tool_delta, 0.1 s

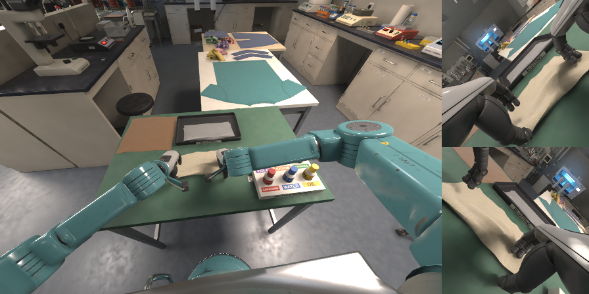R 9 514 314, 0 100 -1, -23 1 97, 46, tips 15 15 125, 21 77 126, 4 77 125. L -167 487 296, -2 99 17, 2 17 -99, 46, tips 15 -16 125, 21 -77 125, 4 -77 125. Base. Head -8 50. Camera 1334, 0 77 64, 100 0 0

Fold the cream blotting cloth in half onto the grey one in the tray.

R499504503504501500499t500501500i500500500m500500500 L500500500500500500499t500500500i500500500m500500500 E499500
